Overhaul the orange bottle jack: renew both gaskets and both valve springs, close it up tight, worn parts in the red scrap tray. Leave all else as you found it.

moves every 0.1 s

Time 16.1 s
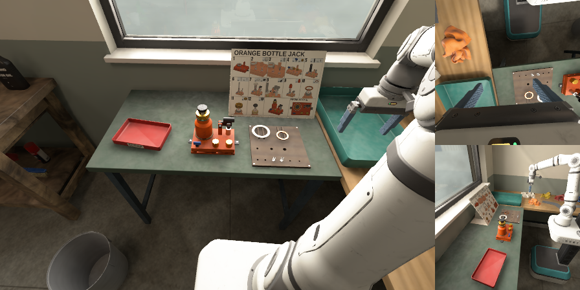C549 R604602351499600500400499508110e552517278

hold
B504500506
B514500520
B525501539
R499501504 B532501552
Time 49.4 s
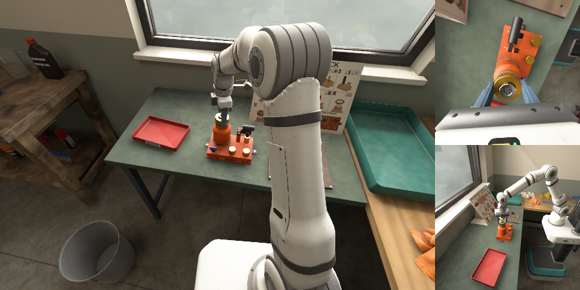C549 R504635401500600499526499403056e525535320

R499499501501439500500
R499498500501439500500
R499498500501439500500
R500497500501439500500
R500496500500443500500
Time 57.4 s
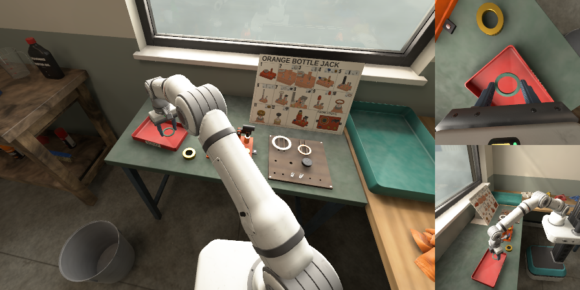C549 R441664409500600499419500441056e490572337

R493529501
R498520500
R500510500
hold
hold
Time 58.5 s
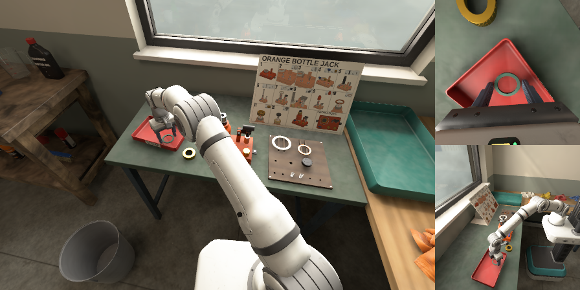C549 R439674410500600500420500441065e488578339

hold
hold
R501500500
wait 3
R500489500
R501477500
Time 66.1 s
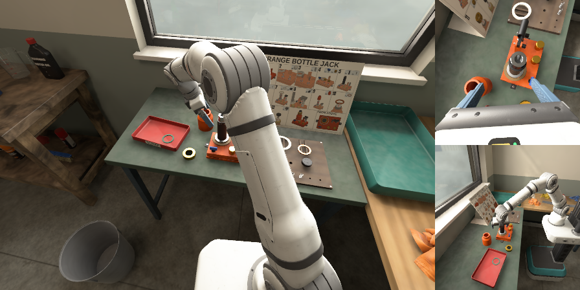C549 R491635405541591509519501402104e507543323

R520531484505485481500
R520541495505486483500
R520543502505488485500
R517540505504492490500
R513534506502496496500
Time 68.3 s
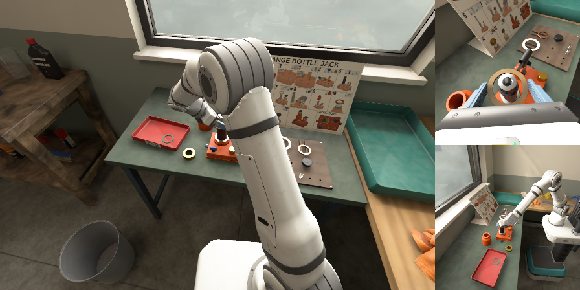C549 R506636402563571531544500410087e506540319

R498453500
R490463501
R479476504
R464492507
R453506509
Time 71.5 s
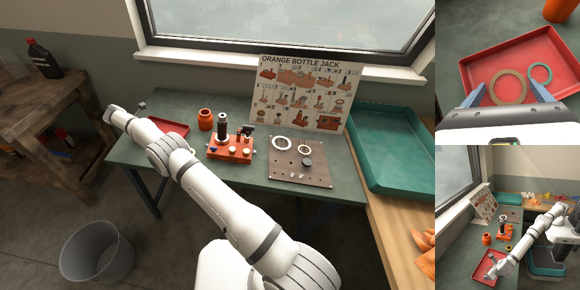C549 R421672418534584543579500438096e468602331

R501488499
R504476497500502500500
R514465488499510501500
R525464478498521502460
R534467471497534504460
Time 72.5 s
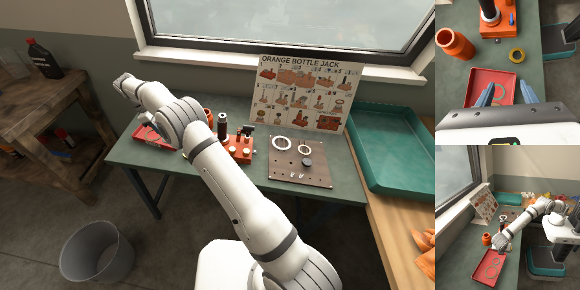C549 R445649398542591496487501401056e480575332

R530487477501552506500
R531487479503552506500
R532486481504551506500
R531486483504551505500
R531487486505551503500
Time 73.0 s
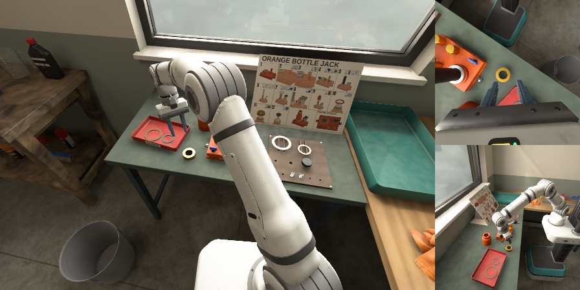C549 R463641386512595472408500461041e499553329

R532488488506551502500
R534488491506551501500
R535488493506551499500
R536489495506550498500
R537489496506550497500
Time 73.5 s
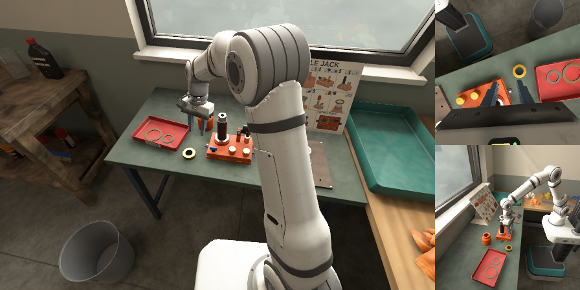C549 R481635382490598484415500552041e517535317

R539491498505551496500
R539494499504551495500
R540498500503551494500
R541502500502550494500
R542513501501550494500
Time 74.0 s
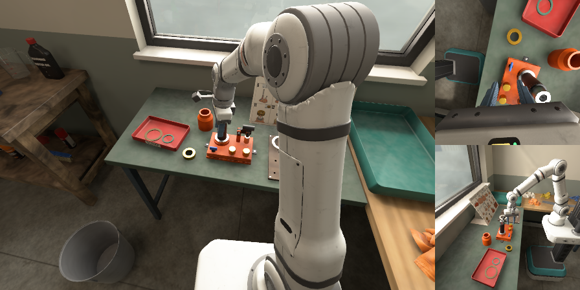C549 R503634382492600499492500600041e527526307

R540524501500548493500
R531535501499539494500
R521542501499528496500
R511539501499516498500
R504529500500507499500
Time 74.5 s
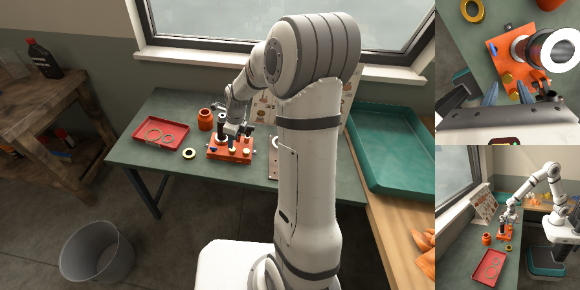C549 R515653382500600499545501590041e529530314

R500515499
hold
hold
hold
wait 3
R500508500
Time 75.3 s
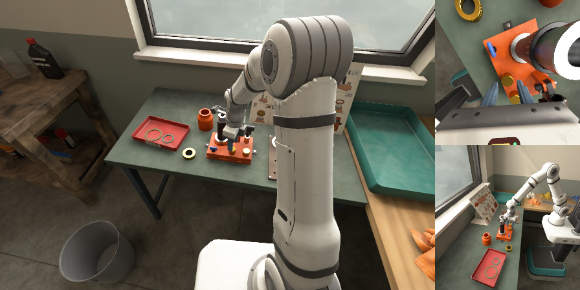C549 R515655382500600500545500589041e529532316

R500515499
R500516499
R500512500500500500476
R500508500
hold
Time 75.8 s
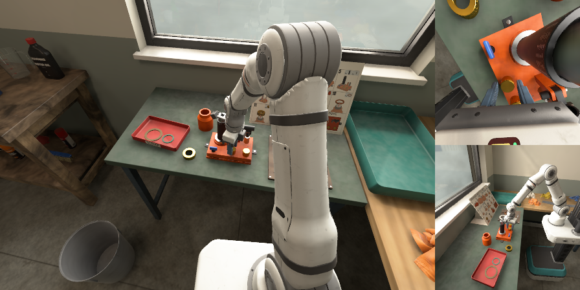C549 R515662382500600500545500589036e528534320

hold
hold
hold
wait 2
R501500500500492500500
R501500500500482500500
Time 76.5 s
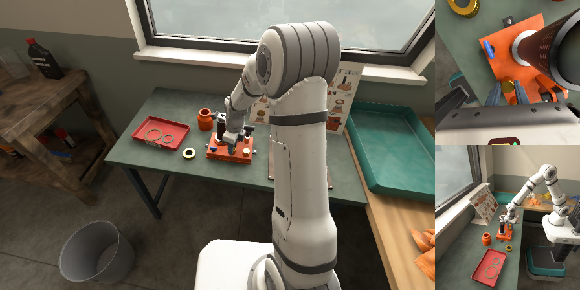C549 R515662382500600500542500591029e528534320

R501500500500471500500
R500500500500461500500
R500500500500451500500
R500500500500443500500
R500500500500440499500
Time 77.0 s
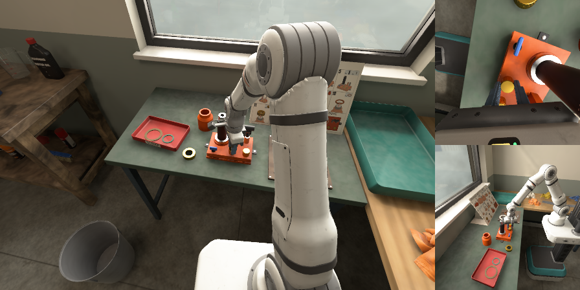C549 R515662382500600500478500598029e528534320

R500500500500439499500
R500500500500439500500
R500500500500439500500
R500500500500439499500
R500500500500439499500
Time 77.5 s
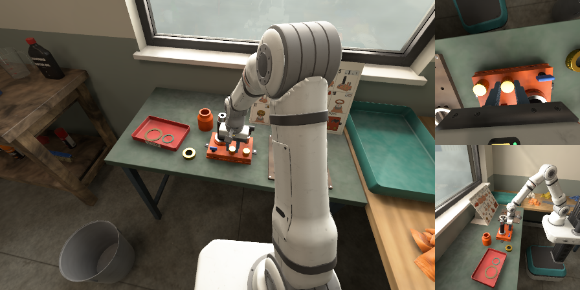C549 R515662382500600500401500512029e528534320

R500500500500439499500
R500500500500439499500
R500500500500439499500
R500500500500439499500
R500500500500439499500
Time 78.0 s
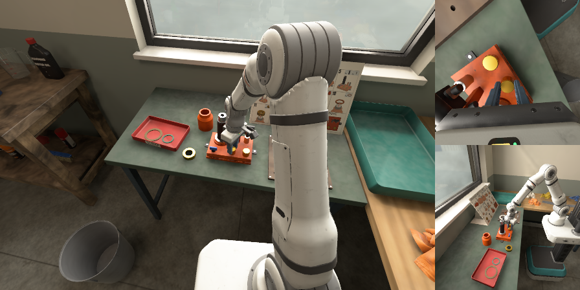C549 R515662382500600500447499415029e528534320

R500500500501439499500
R500500500501439500500
R499500500500440500500
R499500500500440500500
R500500500500439500500
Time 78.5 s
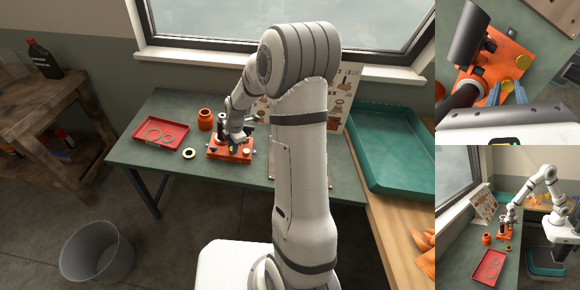C549 R515662382500600500552500415029e528534320

R500500500500439500500
R500500500500443500510
R500500500500463500509
R500500500500490500500
R500500500501522500500
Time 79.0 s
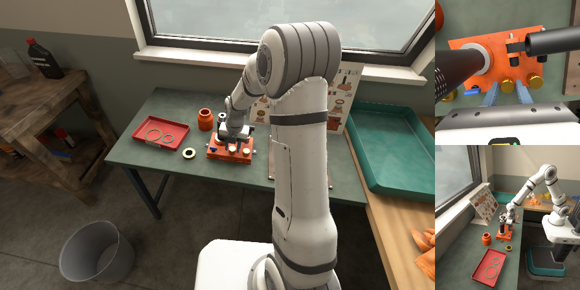C549 R515662382500600500597500474038e528534320

R500500500501547500500
R500499499500559500500
R500499500500561500500
R500500500500561500500
R500500500500561501500
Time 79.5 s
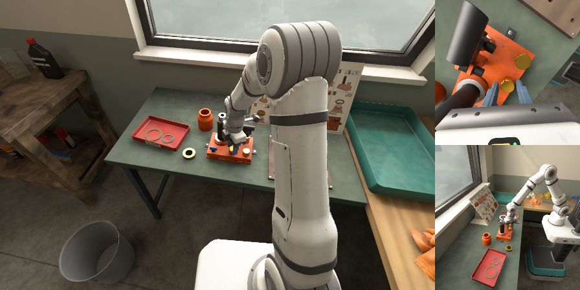C549 R515662382500600500530500405038e528534320

R500500500500561501500
R500500500500561500500
R500500500500560500500
R500500500500560500500
R500499500500561500500
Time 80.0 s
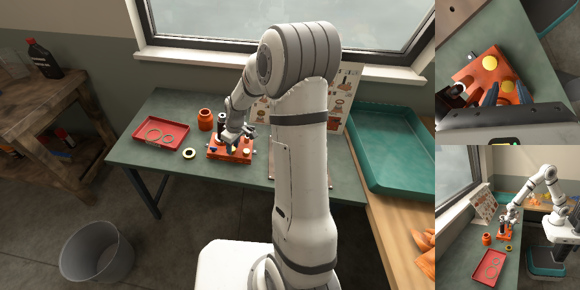C549 R515662382500600500428500431038e528534320

R500499500500561500500
R500500499500561501500
R500500499500561501500
R500500500500561500500
R500500500500560500500
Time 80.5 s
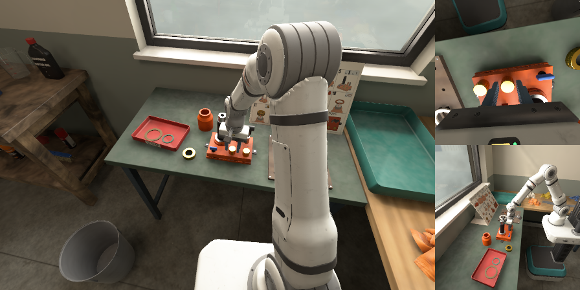C549 R515662382500600500407500536038e528534320

R500500500500560500500
R500499500500561500500
R500500500500561500500
R500500500501561500500
R500500500501561501500
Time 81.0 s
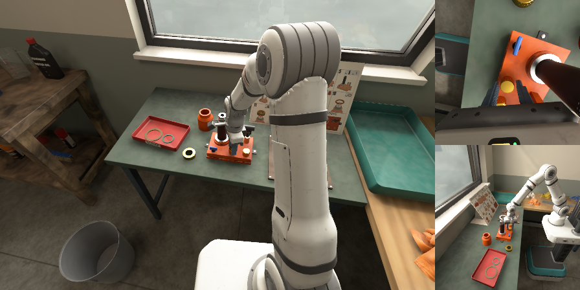C549 R515662382500600500491500600038e528534320

R500499499500557501479
R500500500500536500500
R500500500500514500500
R500500500500503500500
hold
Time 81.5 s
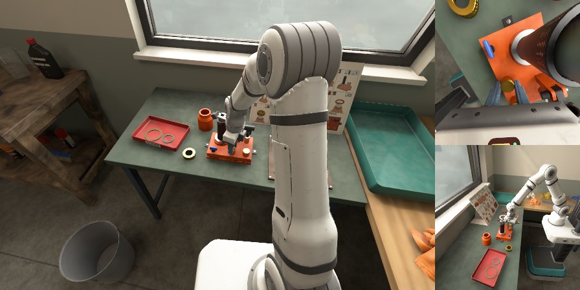C549 R515662382500600500546500589029e528534320

hold
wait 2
R500500500500475500500
R500500500500450500500
R500500500500440500500
R500500500500439500500
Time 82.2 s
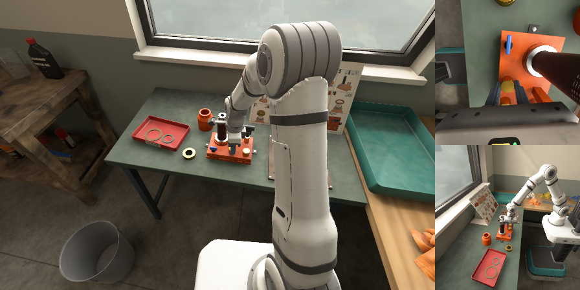C549 R515662382500600500489500599029e528534320

R500500500500439499500
R500500500500439499500
R500500500500439500500
R500500500500439500500
R500500500500439499500
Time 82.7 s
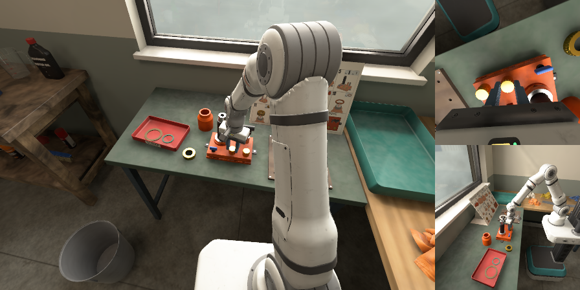C549 R515662382500600500406500533029e528534320

R500500500500439499500
R500500500500439499500
R500500500500440499500
R500500500500440499500
R500500500500439499500
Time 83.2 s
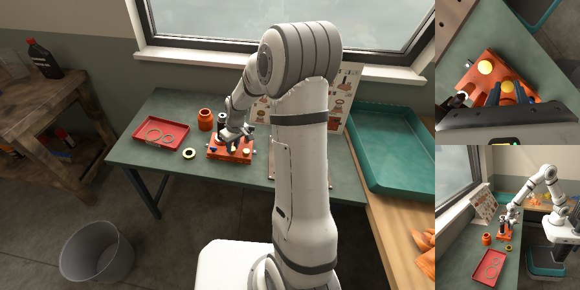C549 R515662382499600500429500430029e528534320

R500500500500439499500
R500500500500439499500
R500500500501439499500
R500500500501439500500
R500500500500439500500
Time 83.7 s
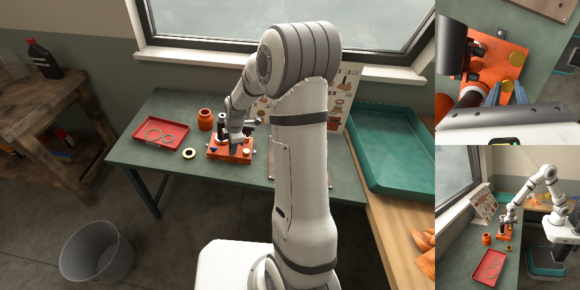C549 R515661382500600500532500405029e528534320

R500500500500439500500
R500500500500439500500
R500500500500443500510
R500500500500464500508
R500500500500490500500
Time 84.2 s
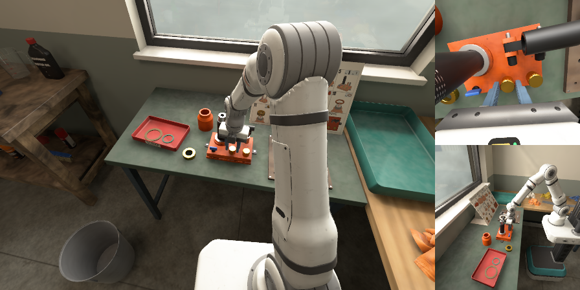C549 R515661382500600500597500474037e528534320

R500500500500522500500
R500499500500547500500
R500499500500558500500
R500500500501561500500
R500500500501561500500
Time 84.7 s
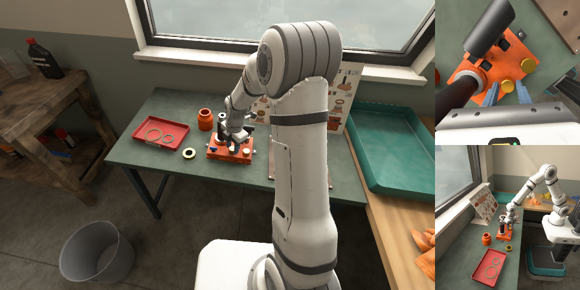C549 R515661382500600500551500414037e528534320

R500500500500561500500
R500500500500561501500
R500500500500561501500
R500499500500561500500
R500499500500560500500
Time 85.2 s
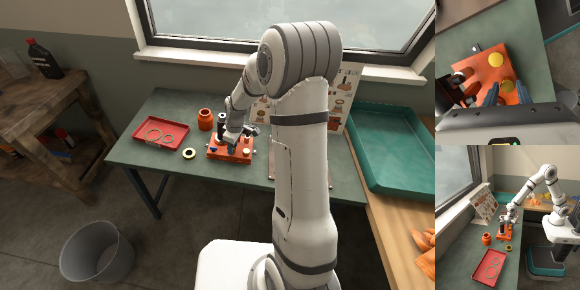C549 R515661382500600500444500417037e528534320

R500500500500560500500
R500500499500561501500
R500500499500561501500
R500500500500561500500
R500500500500561500500
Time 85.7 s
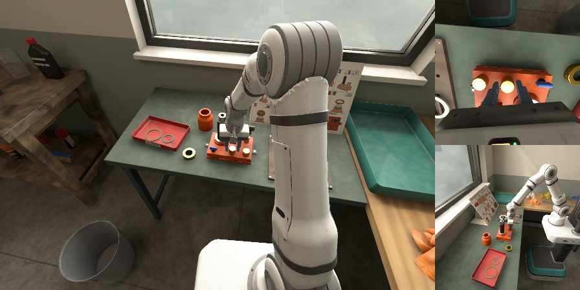C549 R515661382500600500401500514037e528534320

R500500500500561500500
R500499500500561501500
R500500500500560501500
R500500500500560500500
R500500500500561500500
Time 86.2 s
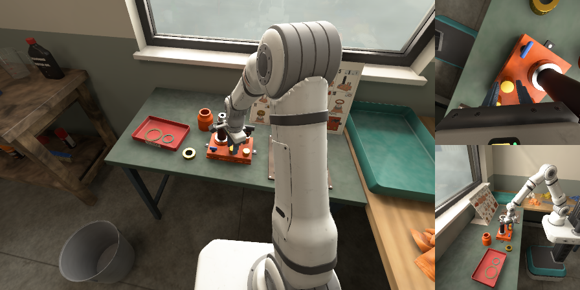C549 R515661382500600500469500595037e528534320

R500500500500561500500
R500500499500557500480
R500499500500537500500
R500499500501510500500
R500499500501478500500
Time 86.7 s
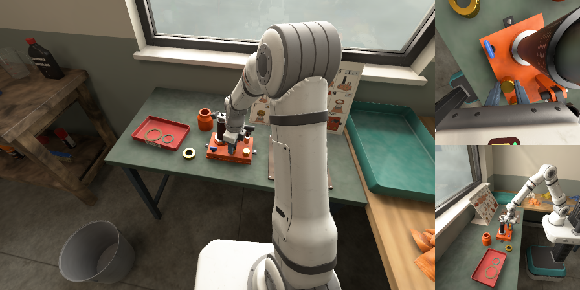C549 R515661382500600500543500590029e528534320

R500499500500453500500
R500499500500441500500
R500499500500439500500
R500499500500439500500
R500499500500439500500
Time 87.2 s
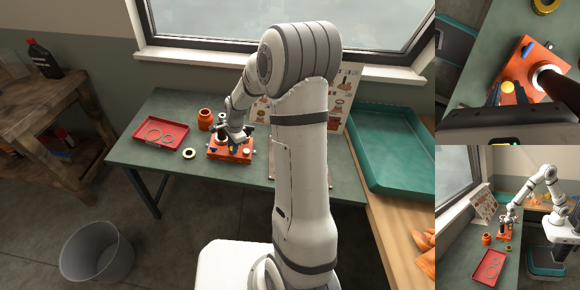C549 R515661382500600500447500585029e528534320

R500499500500439499500
R500499500500439499500
R500499500500439500500
R500499500500439500500
R500499500500439499500
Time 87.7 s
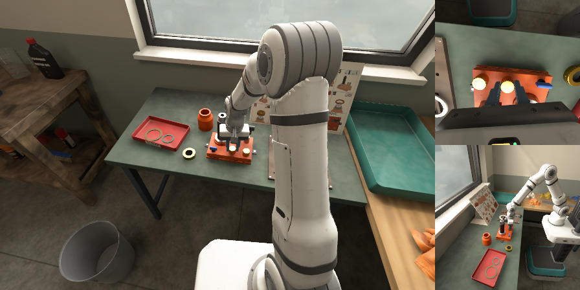C549 R515661382500600500400500500029e528534320

R500499500500439499500
R500499500500440499500
R500499500500440499500
R500499500500439499500
R500499500500439500500
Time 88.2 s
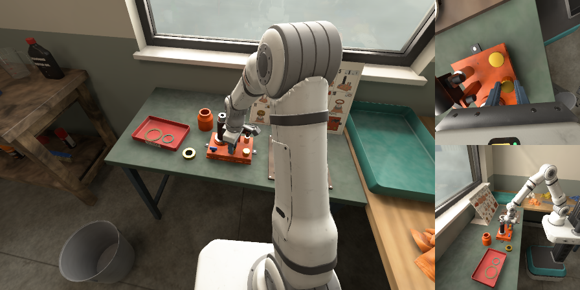C549 R515661382500600500456500410029e528534320

R500499500501439500500
R500499500501439500500
R500499500500439500500
R500499500500439500500
R500499500500439500500
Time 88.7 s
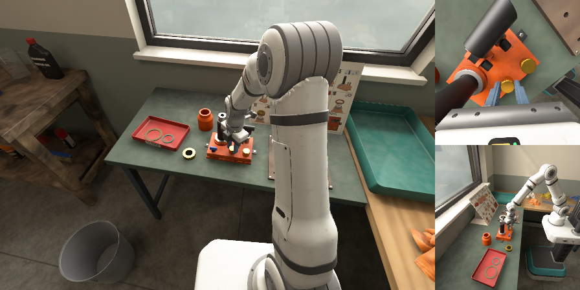C549 R515661382500600500570500429029e528534320

R500499500500443500510
R500499500500464500508
R500500500500486500500
hold
hold
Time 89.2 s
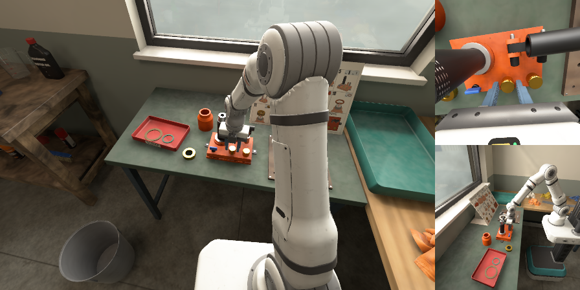C549 R515661382500600500597500477037e528534320

hold
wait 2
R500499499501524500500
R500499499501549500500
R500499499500560500500
R500500500500561500500
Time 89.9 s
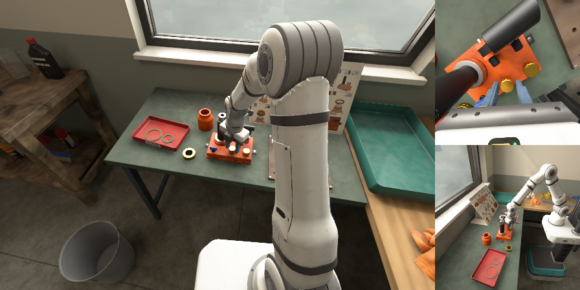C549 R515661382500600500569500428037e528534320

R500500500500561500500
R500500500500561500500
R500500500500561500500
R500500500500560500500
R500500500500560501500
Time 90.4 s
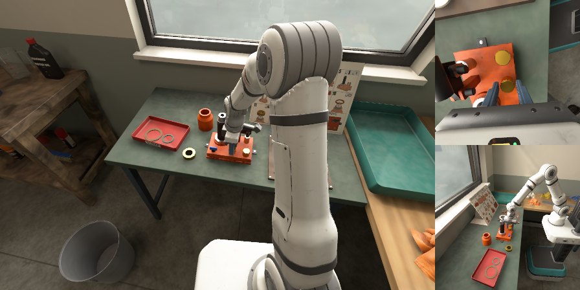C549 R515661382501600500475500403037e528534320

R500499500500561501500
R500500500500561500500
R499500500500561500500
R499500499500561500500
R500499499500561501500
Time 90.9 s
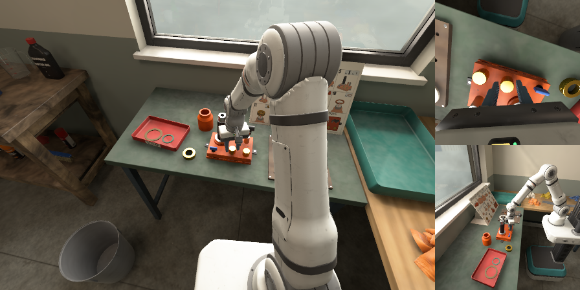C549 R515661382500600500400500491037e528534320

R500499500500561501500
R500500500500561500500
R500500500500560500500
R500500500500560500500
R501500500500561500500
